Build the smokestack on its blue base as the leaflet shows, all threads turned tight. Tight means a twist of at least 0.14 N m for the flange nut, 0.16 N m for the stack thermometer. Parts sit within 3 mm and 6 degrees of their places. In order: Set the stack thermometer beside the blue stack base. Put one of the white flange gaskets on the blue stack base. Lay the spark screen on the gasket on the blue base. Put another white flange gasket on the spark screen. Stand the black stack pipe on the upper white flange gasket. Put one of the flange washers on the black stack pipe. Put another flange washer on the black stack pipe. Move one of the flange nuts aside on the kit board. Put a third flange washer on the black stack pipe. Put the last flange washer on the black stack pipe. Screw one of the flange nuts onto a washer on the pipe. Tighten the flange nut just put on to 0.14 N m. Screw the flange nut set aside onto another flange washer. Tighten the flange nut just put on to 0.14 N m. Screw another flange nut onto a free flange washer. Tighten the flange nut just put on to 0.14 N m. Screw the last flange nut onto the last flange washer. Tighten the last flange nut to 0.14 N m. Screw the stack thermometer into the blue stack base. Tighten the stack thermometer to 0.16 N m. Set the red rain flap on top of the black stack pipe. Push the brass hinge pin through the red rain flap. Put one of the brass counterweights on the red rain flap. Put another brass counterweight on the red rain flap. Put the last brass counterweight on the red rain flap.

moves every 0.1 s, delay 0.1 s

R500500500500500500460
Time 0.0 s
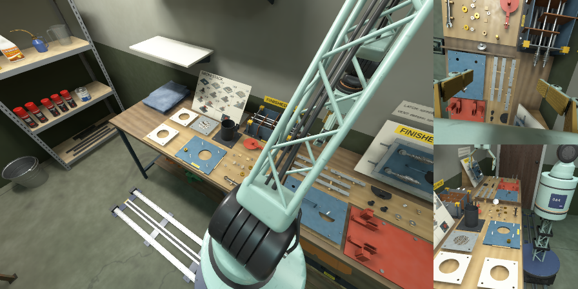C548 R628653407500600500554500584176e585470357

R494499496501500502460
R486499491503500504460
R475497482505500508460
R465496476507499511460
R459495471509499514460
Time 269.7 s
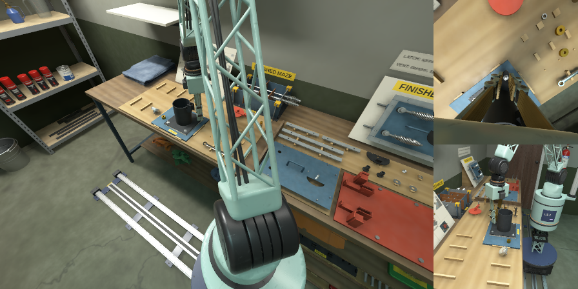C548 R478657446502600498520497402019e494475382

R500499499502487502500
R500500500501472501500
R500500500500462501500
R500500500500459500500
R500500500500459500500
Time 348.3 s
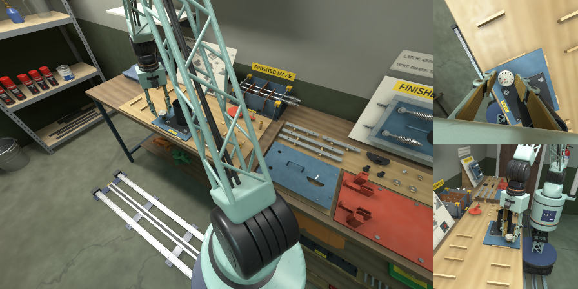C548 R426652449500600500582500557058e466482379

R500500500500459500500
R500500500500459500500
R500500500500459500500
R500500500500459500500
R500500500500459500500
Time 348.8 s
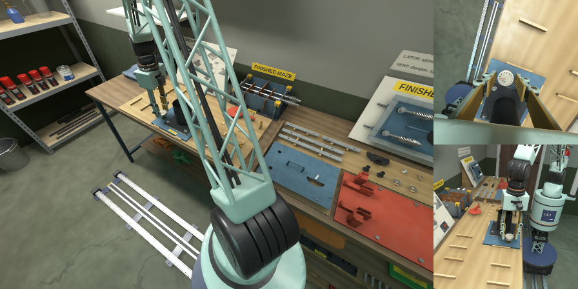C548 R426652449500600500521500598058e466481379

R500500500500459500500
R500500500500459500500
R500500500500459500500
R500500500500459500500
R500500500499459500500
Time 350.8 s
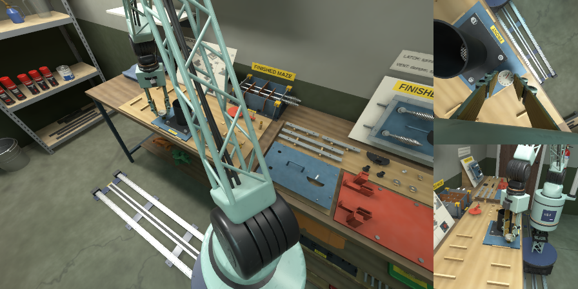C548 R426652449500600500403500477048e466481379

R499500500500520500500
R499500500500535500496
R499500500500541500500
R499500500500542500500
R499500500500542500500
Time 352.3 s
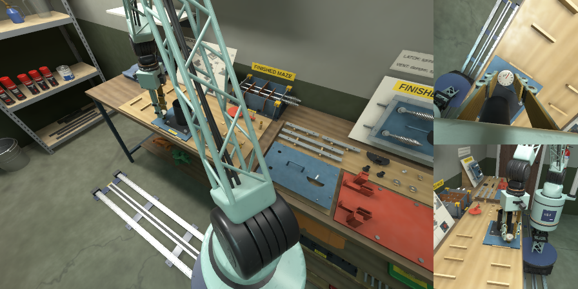C548 R426652449500600500528500596048e466482379

R499500500500542500500
R499500500500542500500
R499500500500542500500
R499500500500542500500
R499500500500542500500
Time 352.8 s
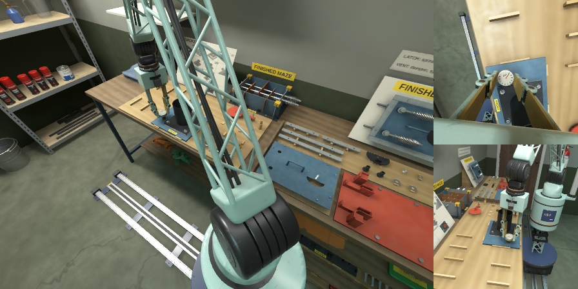C548 R426652449500600500586500551048e466482379

R499500500500542500500
R499500500500542500500
R499500500500542500500
R499500500500542499500
R499500500500542499500
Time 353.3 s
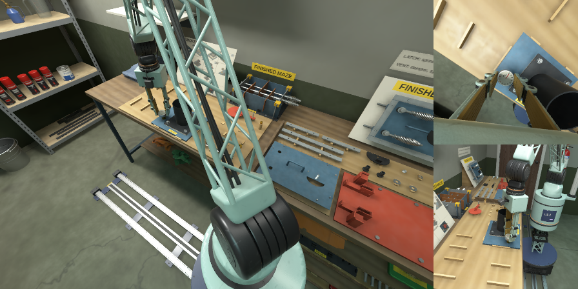C548 R426652449500600500597500478048e466482379

R499500500500542499500
R499500500500542500500
R499500500500541500500
R499500500500541500500
R499500500500542500500
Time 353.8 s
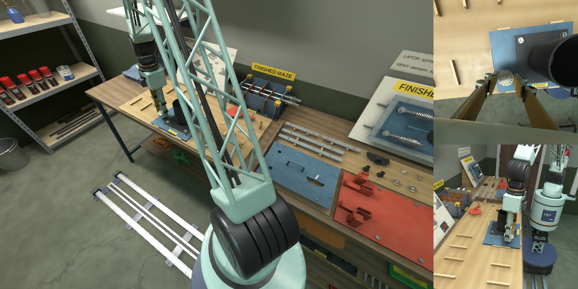C548 R426652449500600500556500417048e466481379

R499500500500542500500
R499500500500542500500
R499500500500542500500
R499500500500542500500
R499500500500541500500
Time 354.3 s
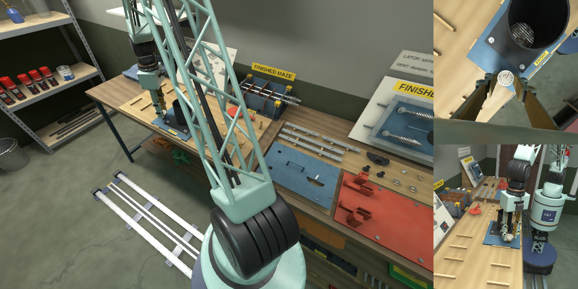C548 R426652449501600500483500401048e466482379

R499500500500541500500
R499500500500542501500
R499500500500535501500
R499500500500518500500
R499500500500505500500
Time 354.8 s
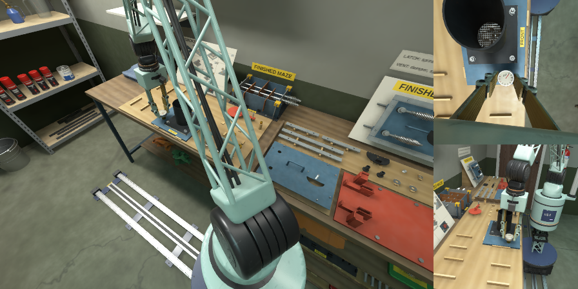C548 R426652449501600500430500429048e466482379

hold
hold
R499500500500500500510
R499500500500500500509
hold
hold
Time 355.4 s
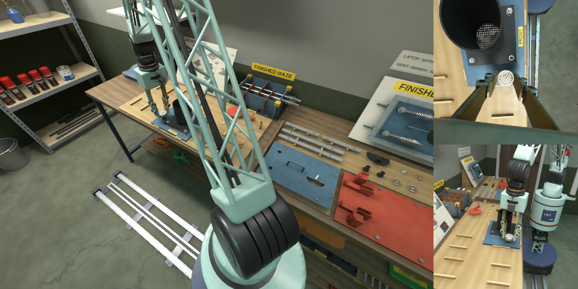C548 R426652449501600499430500429049e466482379

hold
hold
R501500500500493501500
R500500500500477501500
R500500500500464500500
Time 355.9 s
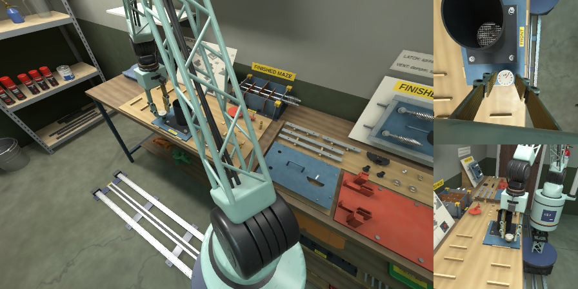C548 R426652449500600500440500420057e466482379

R500500500500459500500
R500500500500458500500
R500500500500459500500
R500500500500459500500
R500500500500459500500
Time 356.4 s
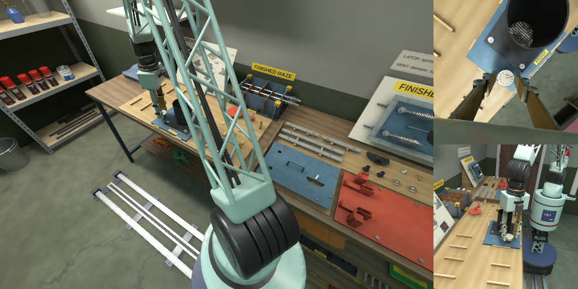C548 R426652449500600500504500400057e466482379

R500500500500459500500
R500500500500459500500
R500500500500459500500
R500500500500459500500
R500500500500459500500
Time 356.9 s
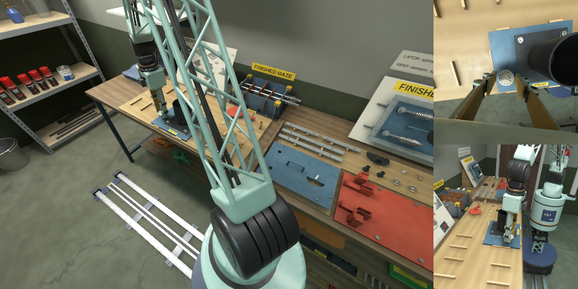C548 R426652449500600500577500436057e466482379

R500500500500458500500
R500500500500459500500
R500500500500459500500
R500500500499459500500
R500500500499459500500
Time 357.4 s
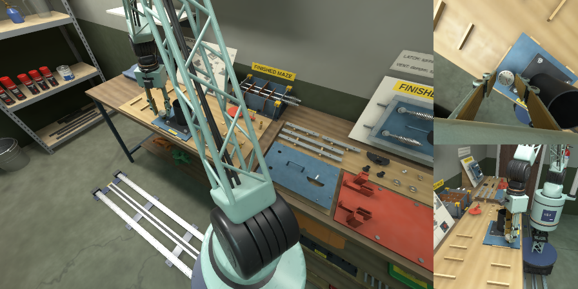C548 R426652449500600500600500506057e466482379

R500500500500459500500
R500500500500458500500
R500500500500459500500
R500500500500459500500
R500500499500459500500
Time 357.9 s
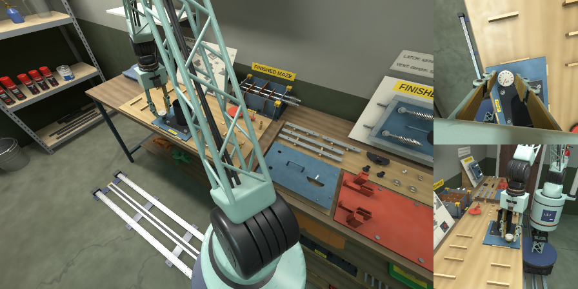C548 R426652449500600500568500573057e466482379

R500500500500459500500
R500500500500459500500
R500500500500459500500
R500500500500459500500
R500500500500459500500
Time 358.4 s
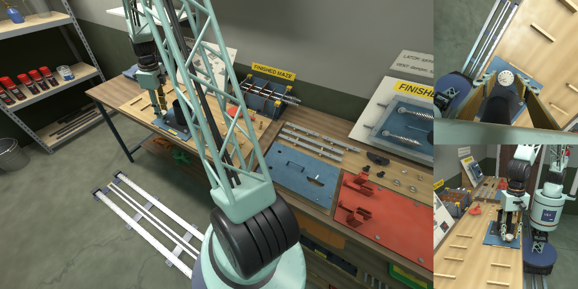C548 R426652449500600500500500600057e466482379

R500500500500459500500
R500500500500459500500
R500500500500459500500
R500500500500459500500
R500500500500459500500
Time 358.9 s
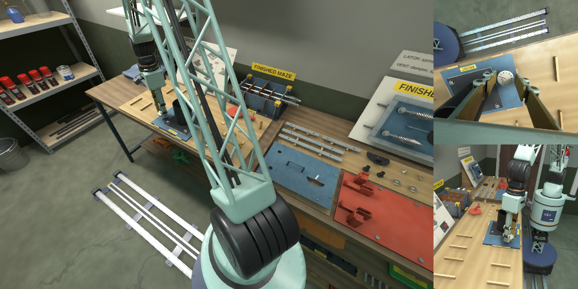C548 R426652449500600500431500573057e466481379

R500500500499459500500
R500500500499459500500
R500500500500459500500
R500500500500459500500
R500500500500459500500
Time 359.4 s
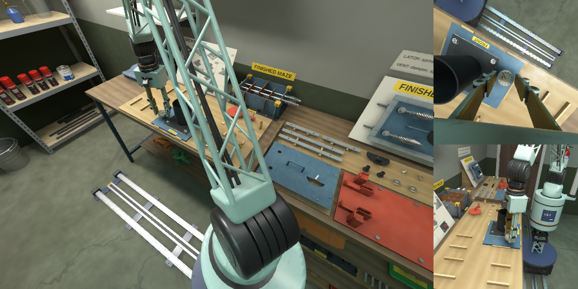C548 R426652449501600500400501506057e466482379

R500500501500469500500
R500500500500485500500
hold
R500500500500501501489
hold
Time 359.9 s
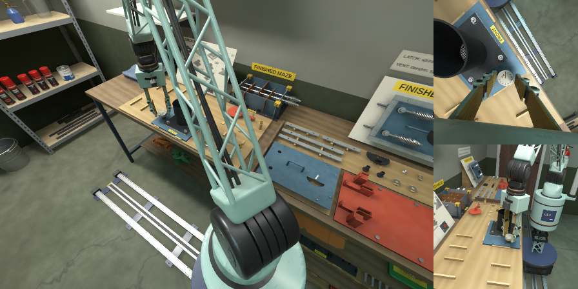C548 R426652449500600500403500477057e466482379

hold
R500500499500500500500
R500500499500500500495
hold
hold
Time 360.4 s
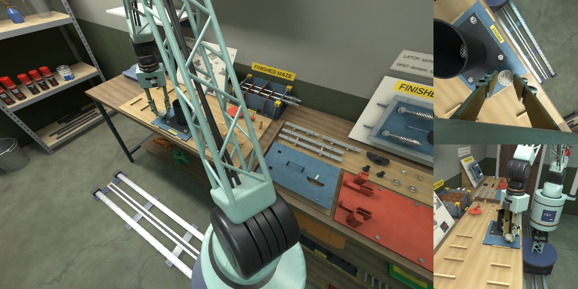C548 R426652449500600500403500478048e466481379

R499500499500511500500
R499500499500527500500
R499500499500538500500
R499500499500541500500
R499500499499542500500
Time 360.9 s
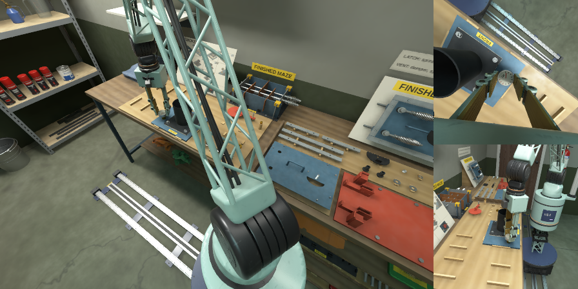C548 R426652449500600501403500524048e466481379

R499500500499542500500
R499500500500542500500
R499500499500542500500
R499500499500542500500
R499500500499542500500
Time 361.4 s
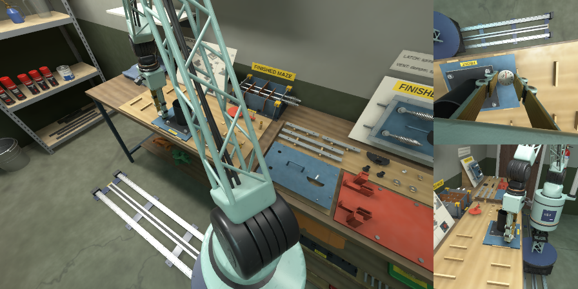C548 R426652449500600500446500584048e466481378

R499500500500542500500
R499500500500542500500
R499500500500542501500
R499500500500542501500
R499500500500542500500
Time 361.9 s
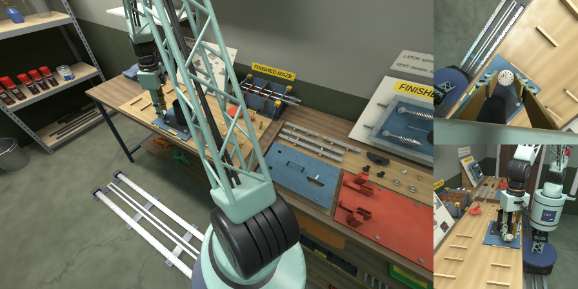C548 R426652449500600500519500598048e466482379

R499500500500542500500
R499500500500542500500
R499500500501542501500
R499500500500541500500
R499500500500541500500
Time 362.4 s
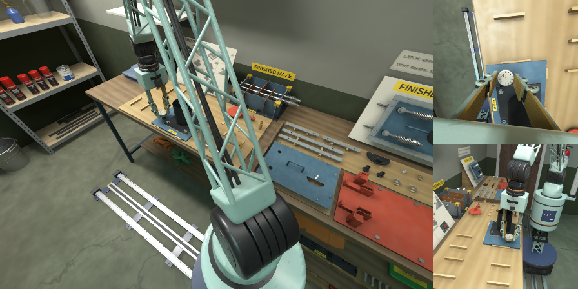C548 R426652449500600500581500558048e466482379

R499500501500541500500
R499500500501541500500
R499500501501541500500
R499500500501542500500
R499500501500542500500
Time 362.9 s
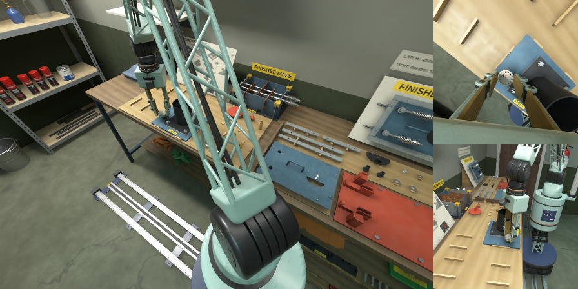C548 R426652449500600500599500486048e466482379

R499500501500541500500
R499500501500541500500
R500500500500541500500
R500500500500541500500
R500500500500541500500
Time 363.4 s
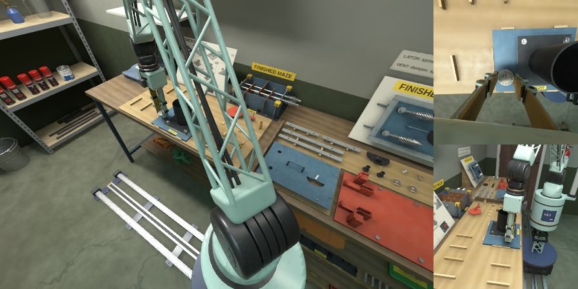C548 R426652449500600500563500422048e466482379

R500500500500541500500
R500500500500541500500
R500500500500542500500
R500500500500541500500
R500500500500541500500
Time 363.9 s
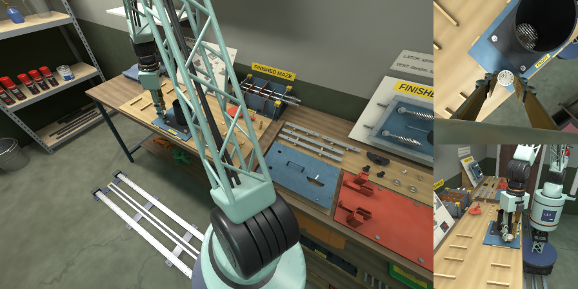C548 R426652449500600500492500400048e466482379

R500500500500541500500
R500500500500541500500
R500500500500540500500
R500500500500528500500
R500500500500512500500
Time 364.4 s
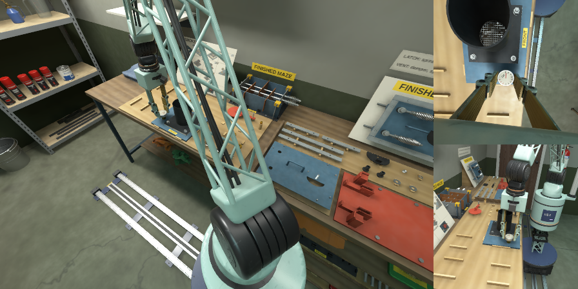C548 R426652449500600500431500428048e466482379

hold
hold
R500500500500500500510
R500500500500500500509
hold
hold
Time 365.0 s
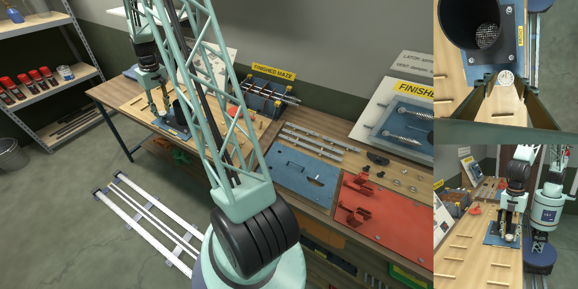C548 R426652449500600500429500429057e466482379

R500500500500493500500
R500500500500478500500
R500500500500464500500
R500500500500459500500
R500500500500458500500
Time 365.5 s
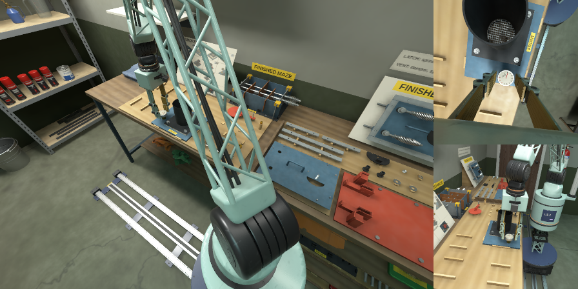C548 R426652449500600500466500406057e466482379

R500500500500458500500
R500500500500458500500
R500500499500458500500
R500500499500458500500
R500500500500458500500
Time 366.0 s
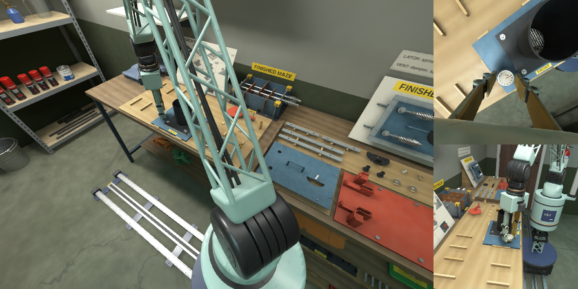C548 R426652449500600500541500409057e466482379

R500500501500458500500
R500500500500458500500
R500500500500459500500
R500500500500459500500
R500500500500458500500
